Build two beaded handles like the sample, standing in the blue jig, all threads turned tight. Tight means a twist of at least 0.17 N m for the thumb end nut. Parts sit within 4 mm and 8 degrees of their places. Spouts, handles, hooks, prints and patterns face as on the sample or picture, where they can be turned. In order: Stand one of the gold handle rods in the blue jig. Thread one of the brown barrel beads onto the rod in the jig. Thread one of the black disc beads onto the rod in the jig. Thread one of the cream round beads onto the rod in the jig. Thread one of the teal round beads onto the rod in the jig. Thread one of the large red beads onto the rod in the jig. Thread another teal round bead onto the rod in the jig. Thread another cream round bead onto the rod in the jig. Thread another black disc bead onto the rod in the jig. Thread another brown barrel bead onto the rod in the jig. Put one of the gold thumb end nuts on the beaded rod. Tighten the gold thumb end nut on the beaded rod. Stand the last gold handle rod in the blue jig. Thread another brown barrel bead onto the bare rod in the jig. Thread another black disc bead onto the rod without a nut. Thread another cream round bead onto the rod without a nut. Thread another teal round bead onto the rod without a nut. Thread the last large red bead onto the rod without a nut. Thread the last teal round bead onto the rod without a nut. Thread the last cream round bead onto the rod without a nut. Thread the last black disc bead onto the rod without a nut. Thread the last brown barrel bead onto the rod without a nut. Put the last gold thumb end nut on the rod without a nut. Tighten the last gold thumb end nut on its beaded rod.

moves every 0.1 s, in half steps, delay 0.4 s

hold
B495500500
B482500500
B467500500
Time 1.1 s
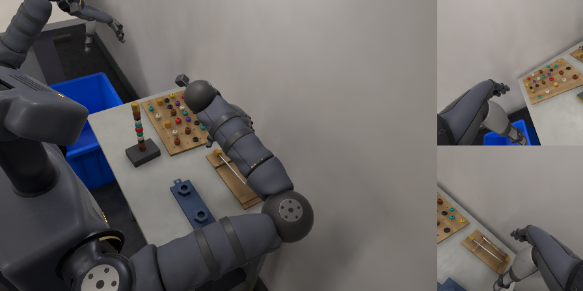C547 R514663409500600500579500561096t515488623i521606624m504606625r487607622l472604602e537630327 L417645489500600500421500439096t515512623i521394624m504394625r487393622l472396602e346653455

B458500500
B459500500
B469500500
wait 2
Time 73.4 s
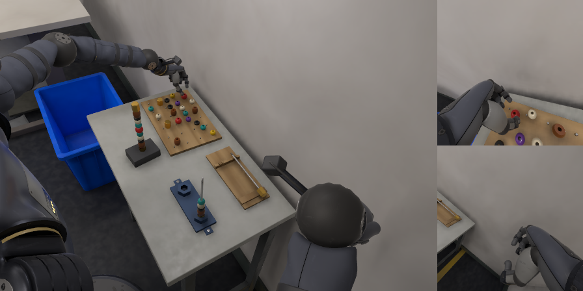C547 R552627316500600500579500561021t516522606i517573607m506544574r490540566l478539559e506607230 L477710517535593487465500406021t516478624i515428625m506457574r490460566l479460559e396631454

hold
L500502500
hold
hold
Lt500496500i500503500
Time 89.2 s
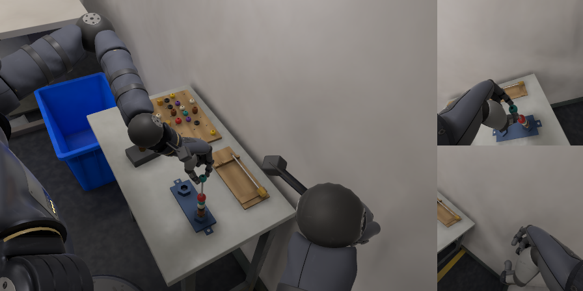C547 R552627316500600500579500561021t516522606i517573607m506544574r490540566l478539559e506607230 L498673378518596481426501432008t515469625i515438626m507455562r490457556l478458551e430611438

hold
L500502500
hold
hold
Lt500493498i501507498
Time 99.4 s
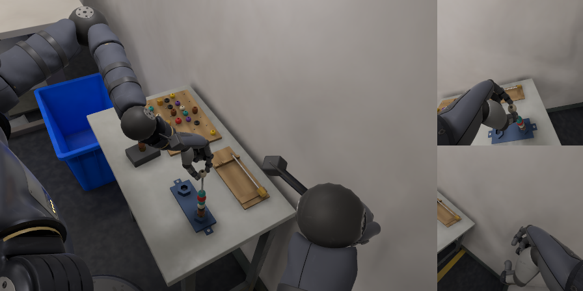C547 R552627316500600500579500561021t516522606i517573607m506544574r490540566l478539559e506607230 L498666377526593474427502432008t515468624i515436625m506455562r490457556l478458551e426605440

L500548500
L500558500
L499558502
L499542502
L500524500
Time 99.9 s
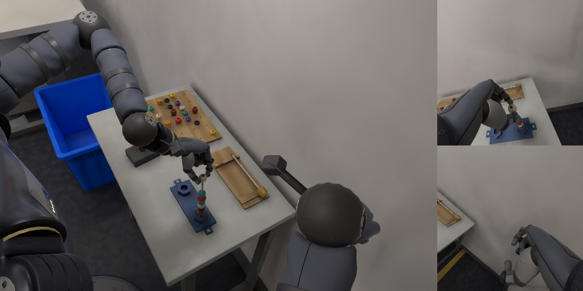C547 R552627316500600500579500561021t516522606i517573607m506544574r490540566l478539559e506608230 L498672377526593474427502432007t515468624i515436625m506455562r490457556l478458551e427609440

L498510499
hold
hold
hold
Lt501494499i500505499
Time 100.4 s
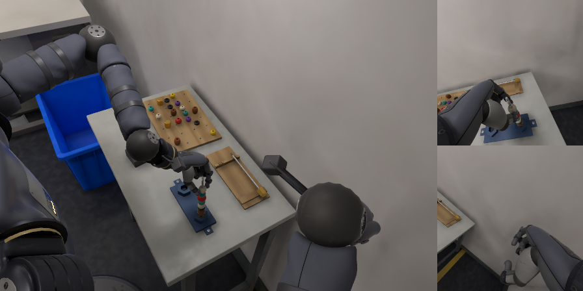C547 R552627316500600500579500561021t516522606i517573607m506544574r490540566l478539559e506608230 L498683377526593474427502432007t515468624i515436625m506455562r490457556l478458551e428616440

Lt501505502i500493502m500500502r500500501
Lt500520503i499478503m500502504r500501502l500501501
Lt499535501i499467500m500500506r500502506l501502503
Lt499538497i500471497m500499507r500502508l501502505
Li501480496m500500506r500501504
Lm500501505r500500502
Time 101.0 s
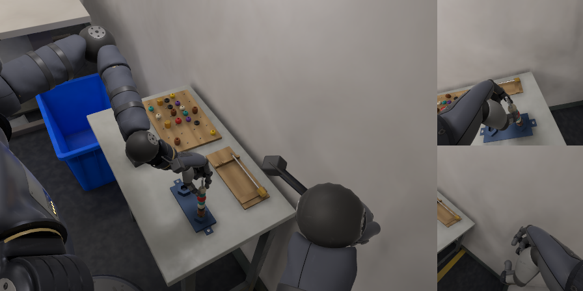C547 R552627316500600500579500561021t516522606i517573607m506544574r490540566l478539559e506608230 L498683377526593474427502432012t516470625i515432626m506455563r490457556l478458551e428616440

Lm500501503r500500502l500500502
hold
Ll500500502
L497494505t500493501i500508502r500501501l500501503
L488484513t500489501i500511502r500501501
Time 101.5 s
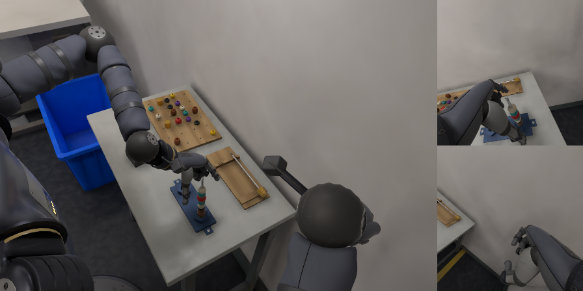C547 R552627316500600500579500561021t516522606i517573607m506544574r490540566l478539559e506608230 L498683377526593474427502432071t515512623i515394624m506456573r490459564l479460556e428616440

L480480535502500501500t500486500i500514500e468472524
L475482563503502502500t500489496i500512494
L478496585507504505500t500489491i500511488
L488520597507504507500t501488484i501512484
L498530602507504507500t501490486i501510488e440496529
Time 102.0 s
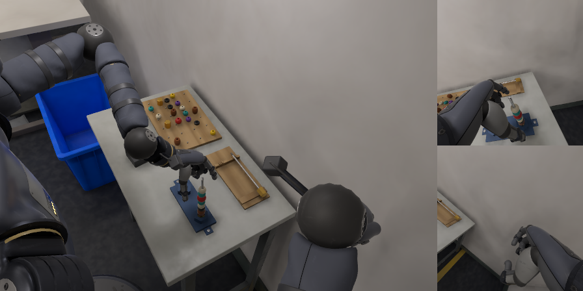C547 R552627316500600500579500561021t516522606i517573607m506544574r490540566l478539559e506607230 L496680381526593475427502432055t515501624i515406626m506456574r490460566l478461560e425613442

L501534602509504509500t501489491i501510494e449494523
L501532599510504507500t499499499i499499501l501499499e458496517
L501532599510504507500t500494499i500503499m500500498r500500497l501499498
L497536601510504507500t500497499i500503499m500500501r500499500l501500500
L500536600508504506500t501496499i501504499r500500501l500500501
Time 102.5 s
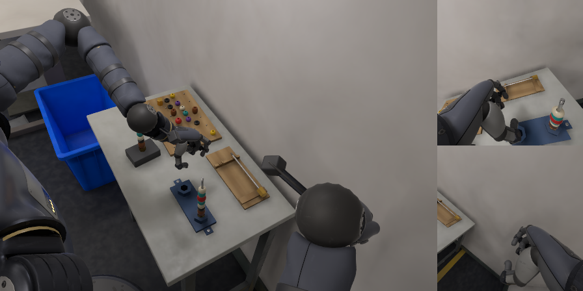C547 R552628316500600500579500561021t516522606i517573607m506544574r490540566l478539559e506608230 L493685406519596480424501435027t516483607i516426608m506456574r490460566l478461560e409611451

L500536600507504507500t500502500i500501500m500500501l500500501e481500506
L500534600509504509500t500499499i500503499m500500499r500500499l500500499e488498504
L501532599510504507500t500501500i500501500m499500500r499500500l500501500e493506503
L499534598510504507500t500499499i500503499m500500499r500500499l500500499e492524504
L498536599510504507500t501499501i500499501m500500501r500500501l500500501
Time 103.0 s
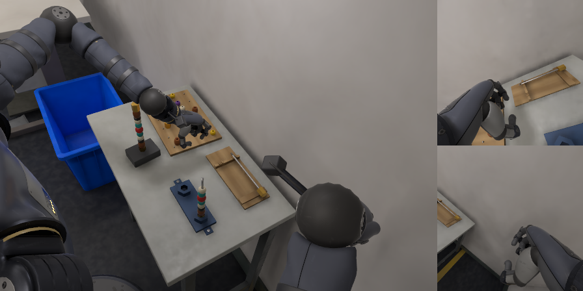C547 R552627316500600500579500561021t516522606i517573607m506544574r490540566l478539559e506607230 L493694431513598486422501438020t517478606i517429608m506456574r490460566l479461560e402611454

L498536599510504507500e502530501
L499534598510506507500t500499500e508532499
L500532596508506506500e518526496
L501526582507504505500e519522494
L499518556505502503500e511524495
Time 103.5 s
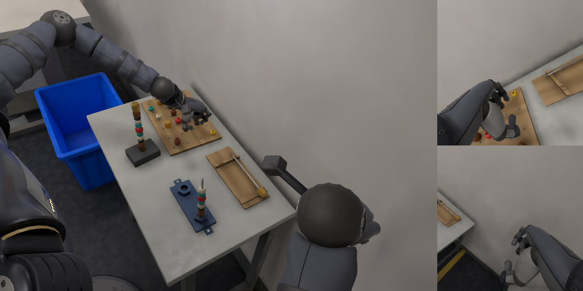C547 R552627316500600500579500561021t516522606i517573607m506544574r490540566l478539559e506607230 L492704461504600495419500442019t517477607i517430608m506456574r490460566l479461560e400616454

L498512530e501524498
L499504512504500501500e500512500
L500500503503500500500e500502500
hold
hold
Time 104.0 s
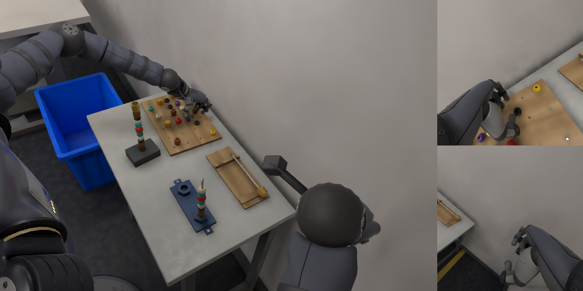C547 R552627316500600500579500561021t516522606i517573607m506544574r490540566l478539559e506608230 L492711479500600499417499444019t517477606i517430608m506456575r490460566l479461560e403623453

hold
hold
L498514499
L497528498
L497540498
L500542500
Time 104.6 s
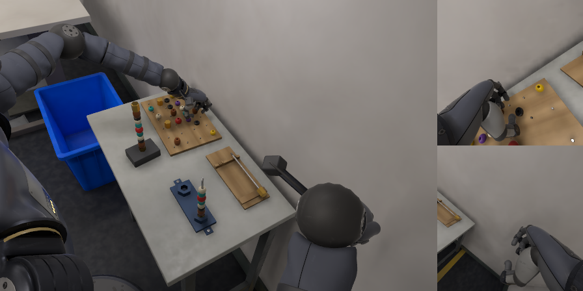C547 R552627316500600500579500561021t516522606i517573607m506544574r490540566l478539559e506608230 L492711480500600500417500444019t517477606i517430608m506456575r490460566l479461560e403623453

L500536500
L500522500
hold
hold
L500500500
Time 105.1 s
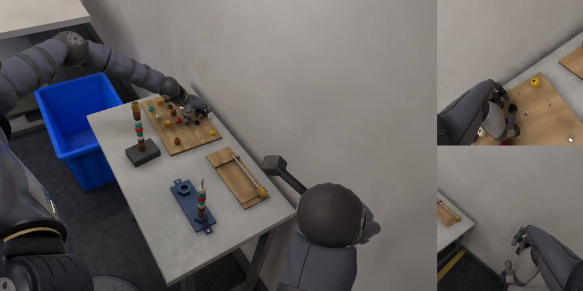C547 R552627316500600500579500561021t516522606i517573607m506544574r490540566l478539559e506608230 L492719479500600500417500444019t517477606i517430608m506456575r490460566l479461560e405628452

hold
Lt500496500i500504500
Lt501495500i501505500
Li501505500
Li501505500
Lt500499500i500505500
Lt500498500i500505500
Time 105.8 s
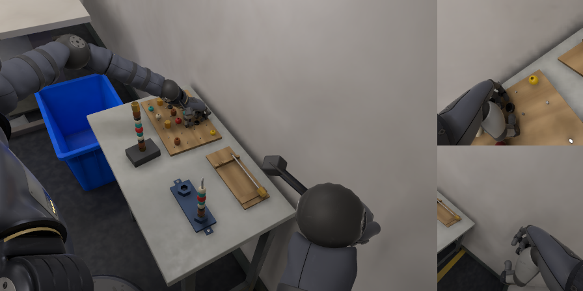C547 R552627316500600500579500561021t516522606i517573607m506544574r490540566l478539559e506608230 L492721479500600500417500444016t517475606i517432608m506456575r490460566l479461560e405630452

Lt500501500i500501499
Lt500498499i500502498m500500498r500500498l500500498
L500498500i501503498m500500497r500500497l501500497
L500484497t500496499i501504499m500500497r500500497
L501466491m500500497r500500497l501499497
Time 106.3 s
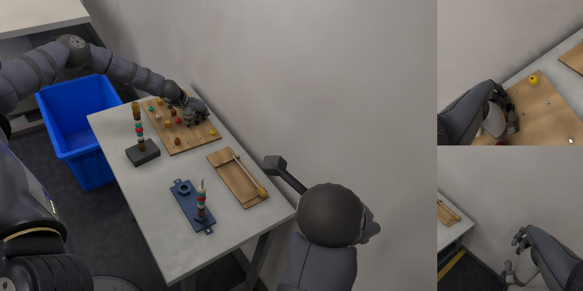C547 R552627316500600500579500561021t516522606i517573607m506544574r490540566l478539559e506608230 L492721479500600500417500444010t517472606i518438609m506456575r490460566l479461560e405630452

L502448467t500497499i500505499m500500497r500500497
L502440438m500500497r500500497l500500498e480456510
L504442415m500500497r500500497l500500498
L505450403
L506456399m500500497r500499498l500499498
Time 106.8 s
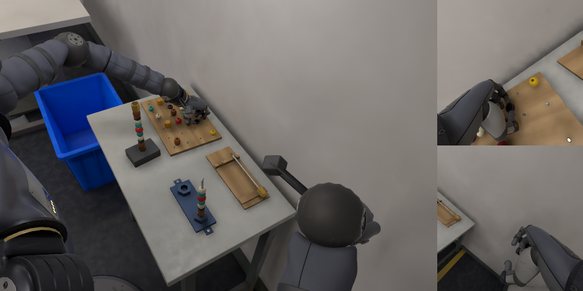C547 R552627316500600500579500561021t516522606i517573607m506544574r490540566l478539559e506608230 L492718479500600500417500444008t517471606i518438608m506456571r490460563l479461557e404628452

L506458399499502502500e511474498
L508456400
L506456399m500499499r500499499l500499499
L506456399
L506454399e534476487
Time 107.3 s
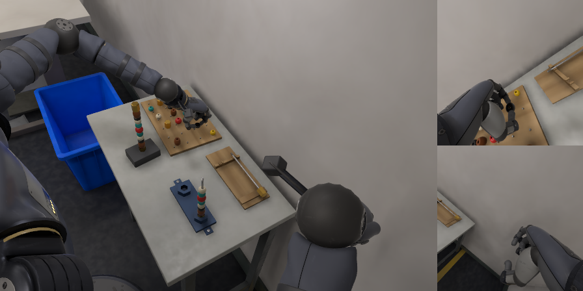C547 R552627316500600500579500561021t516522606i517573607m506544574r490540566l478539559e506608230 L493702454500600500417501444008t518470607i518438609m506456566r490460559l479460553e401618454

L505454400e543474481
L506456399e544474480
L506458399e550480474
L508456400500502500500e555474468
L506454401
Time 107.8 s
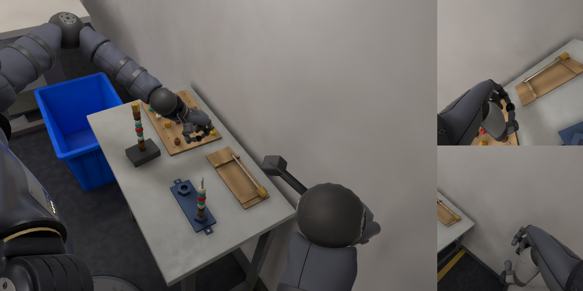C547 R552627316500600500579500561021t516522606i517573607m506544574r490540566l478539559e506607230 L495690426500600500416500445008t518470607i518438609m506455565r490458558l478459552e410612451

L505456400
L505456400
L505460407
L504470432e539478462
L503482458
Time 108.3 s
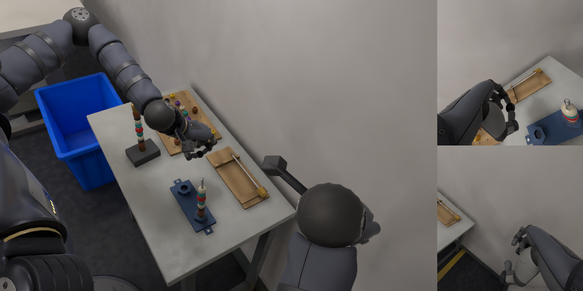C547 R552627316500600500579500561021t516522606i517573607m506544574r490540566l478539559e506608230 L496679402500600501416501446008t518470607i518438609m506455565r490458558l478459552e421607444

L501490481
L500496493
hold
hold
hold
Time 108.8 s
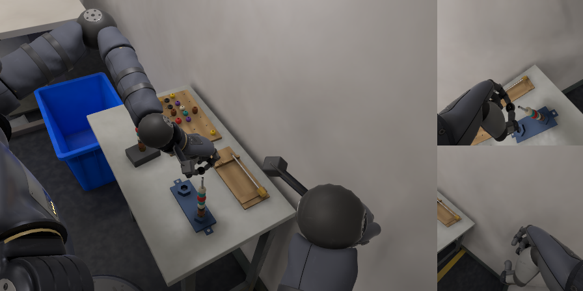C547 R552627316500600500579500561021t516522606i517573607m506544574r490540566l478539559e506608230 L497670381500600501416500446008t518470607i518438609m506455565r490458558l478459552e433602433

L502500494496500502500
L504500491492500504500
L505502489492500504500
L505502489494500505500
L505504493
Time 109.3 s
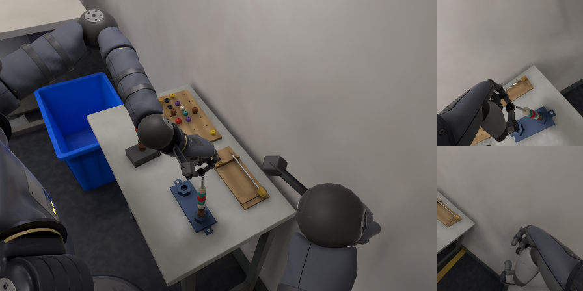C547 R552627316500600500579500561021t516522606i517573607m506544574r490540566l478539559e506608230 L497670380500600499416499446008t518470607i518438609m506455565r490458558l478459552e434602433

L501508498
L499516502
L499526502t500499498i501503498l500500501
L499544502m500501501r499499501
L500556500t500498498
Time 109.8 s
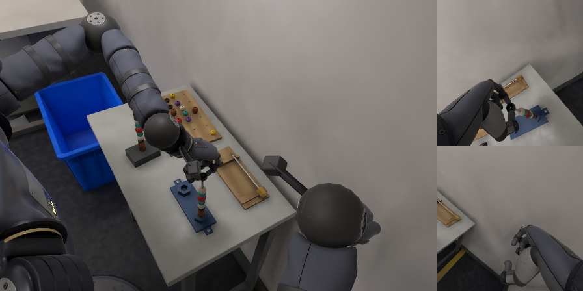C547 R552627316500600500579500561021t516522606i517573607m506544574r490540566l478539559e506608230 L498671377496600495416494446008t518470607i518439608m506455565r490458558l478459552e435604432

L498548499t499498499i500505498
L500530500r500500499e503510500
L499514502m500499499l501500499
hold
hold
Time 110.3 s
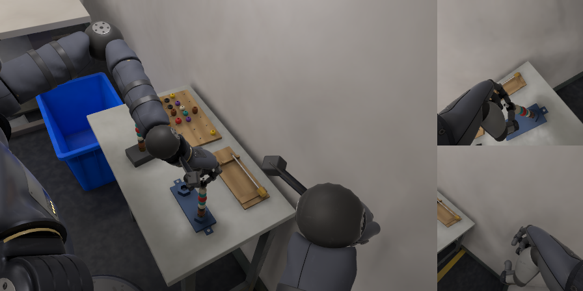C547 R552627316500600500579500561021t516522606i517573607m506544574r490540566l478539559e506608230 L498681377496600495416494446008t518470606i518438608m506456565r490458559l478459553e436610432

hold
Lt500498500i501505499
Lt501501503i500501504
Lt501511513i498486515m500501503r500500501
Lt499527518i496467516m500501506r500502503l501500501
Lt498534514i498461509m500500506r500502506l500500503
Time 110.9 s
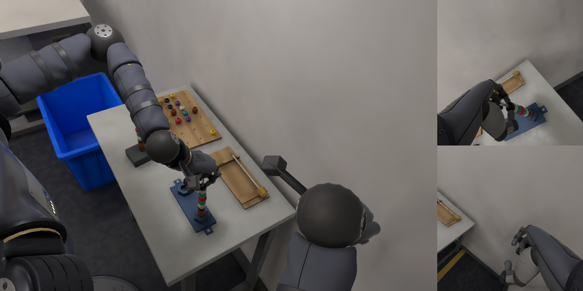C547 R552627316500600500579500561021t516522606i517573607m506544574r490540566l478539559e506608230 L498683378496600495416494446008t517469606i518438608m506455565r490458558l479459552e436610432

Lt498529504m500500506r500500505l500501504
Lt498517499m500500504r500500503
Li501497499r500500502
Lt499504499m500500501r500500502l500500502
Lr500500502
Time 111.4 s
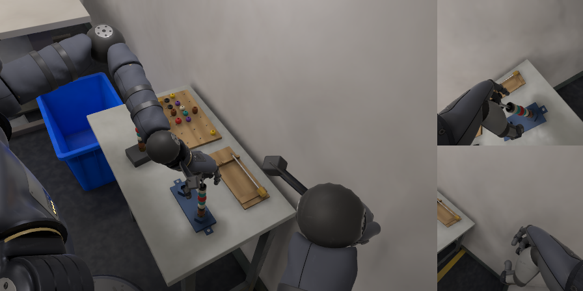C547 R552627316500600500579500561021t516522606i517573607m506544574r490540566l478539559e506608230 L498683378496600495416494446063t516504625i515397625m506456571r490460563l479459555e436610432

hold
Ll500501501
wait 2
Ll501500501
L498496503t500488502i499507501l501501501
L491486513t500483502i499512501
L484480533498500499500t500485501i500511500
L478480563498496496500t500490500i500506499
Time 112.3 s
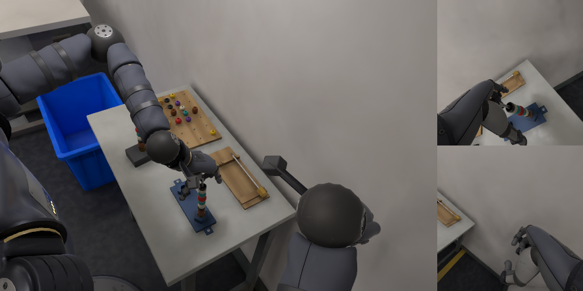C547 R552627316500600500579500561021t516522606i517573607m506544574r490540566l478539559e506608230 L498683378496600495416494446071t515513623i516396624m506456574r490460566l478460559e436610432

L477488587496492495500t500490499i500508499
L484506602496488495500t500487500i500511500e427500554
L492524605496486492500t500488500i500511500e434512544
L495528604494484491500t500490500i500512500e431522542
L493530603494484491500t500499500i500503500e433524536
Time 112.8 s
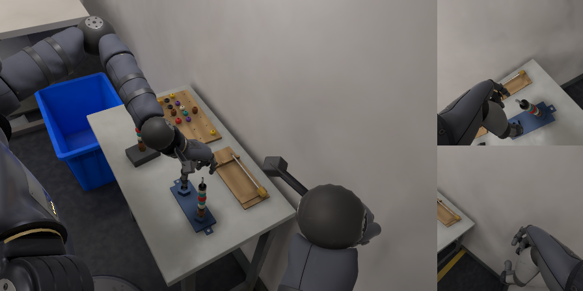C547 R552627316500600500579500561021t516522606i517573607m506544574r490540566l478539559e506608230 L494679390499600493418495443043t515492625i515412625m506456574r490460566l479461560e426609441

L493530606496484492500t500502500i500502500e437524529
L493526606496484492500t500502500i500502500e441518524
L493528606496484492500t500496499i500507499m500500499r500500499l500499499e443520521
L493528606494484491500t500496500i500504500m500500501r500500501l500499500e451522517
L493528606494484491500t500495499i500504499m500501500r500500499e455520512
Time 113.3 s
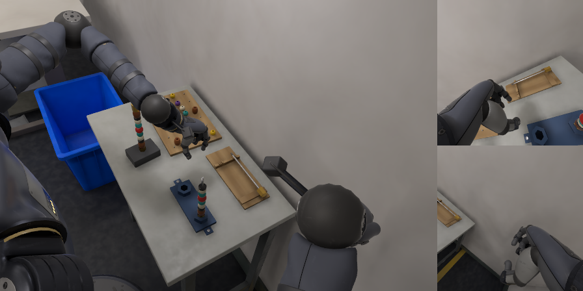C547 R552627316500600500579500561021t516522606i517573607m506544574r490540566l478539559e506608230 L493685415507599489425498434025t515481625i515425626m506456574r490460566l479461560e411612450

L492528605497484490500t500500501i500499500m500500501r500500501l500500501e459518510
L493528603497484490500t500499500i500502500r500500499e468516507
L493530603496484492500i500499500r500500501
L495528604496484492500i500499500
L495526604494484491500
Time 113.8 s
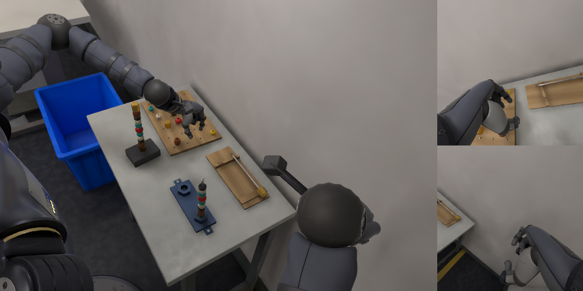C547 R552627316500600500579500561021t516522606i517573607m506544574r490540566l478539559e506607230 L492693444516598486436499423019t515478624i515430625m506457574r490460566l479460559e397618455

L493528603494484491500e498516499
L493528603497484490500t500501500e507516497
L494526601497484490500
L493526589496486492500
L496516564497490493500
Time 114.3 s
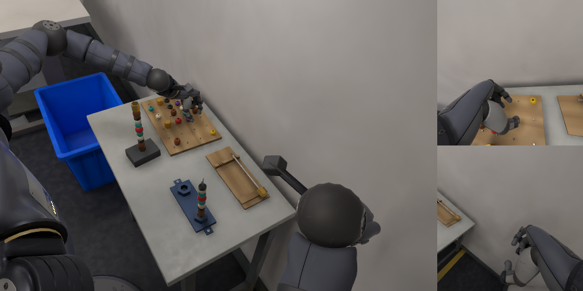C547 R552627316500600500579500561021t516522606i517573607m506544574r490540566l478539559e506608230 L490701475526595484449500414020t515477624i515429625m506456574r490460567l479461560e391624456

L498510538500494497500
L501502516
L500500503
hold
hold
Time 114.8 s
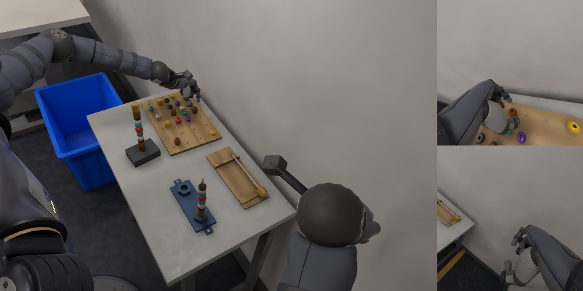C547 R552627316500600500579500561021t516522606i517573607m506544574r490540566l478539559e506608230 L490707495534593484458500409021t515478624i515429625m506456574r490460567l479461560e394628455

hold
L497512500
L496524499
L498532499
L500532500
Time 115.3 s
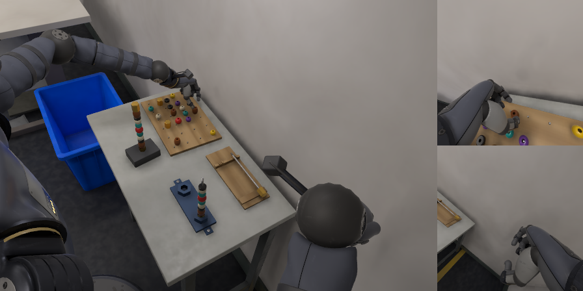C547 R552627316500600500579500561021t516522606i517573607m506544574r490540566l478539559e506608230 L490707495534593485459500409021t515478624i515429625m506456574r490460567l479461560e394628455

L500528500
L500518500
hold
hold
hold
